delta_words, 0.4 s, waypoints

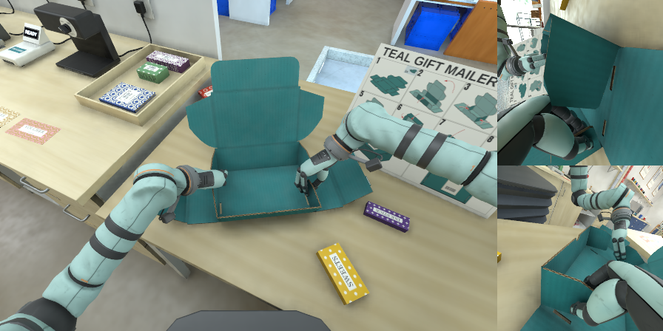R 151 502 300, 2 97 -26, -100 0 -9, 0, tips 8 35 103, 17 43 105, 7 45 105. L -88 508 349, -6 73 68, -100 0 -9, 0, tips 12 -32 104, 17 -41 104, 3 -43 105. Base. Head 0 45. Camera 547, 0 80 60, 100 0 0

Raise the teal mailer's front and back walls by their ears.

R right 5 down 8 away 4 ccw 2t513525487i498476485m497487493 L right 2 down 8 near 2 ccw 1t506469484i498518490m502512493 B500500500
